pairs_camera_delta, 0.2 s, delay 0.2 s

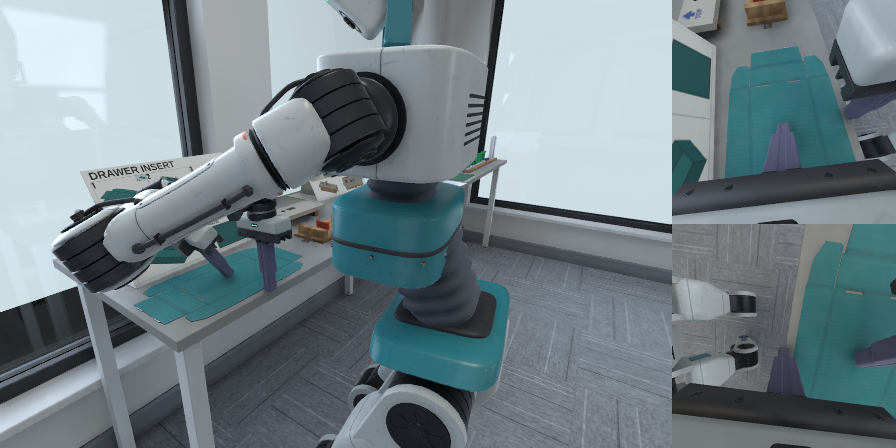R -154 142 830, 5 96 28, -81 -12 57, 0. L -272 117 883, 31 66 69, 81 19 -55, 0. Base. Camera 415, 0 -95 -32

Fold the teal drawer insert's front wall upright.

R: position x=+0 y=+8 z=+3 rotation rx=+0.0 ry=+0.0 rz=+0.1 grip=+1 | L: position x=+0 y=+9 z=+3 rotation rx=+0.1 ry=-0.1 rz=+0.1 | base forward=+0 left=+0 turn_left=+0.0
